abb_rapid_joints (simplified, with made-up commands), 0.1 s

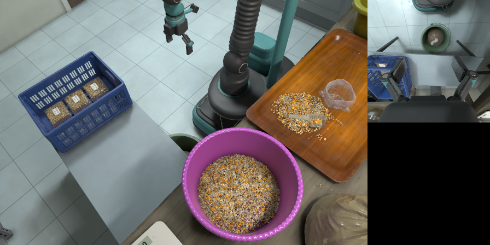R joints 10 -14 94 0 100 -10, 362 -52 844, 0 0 -100, 0 100 0, 96. Torso joints 96. Camera 904 594 1613, -33 -43 -84, -69 72 -10
MoveAbsJ [9.9,-14.3,94.0,0.0,100.2,-9.9], v10, fine, tool0;
g_MoveTo 96.0;
Set_torso [96.3];

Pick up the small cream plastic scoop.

MoveAbsJ [9.8,-14.4,94.6,0.0,99.8,-9.8], v200, fine, tool0;
Set_torso [122.6];
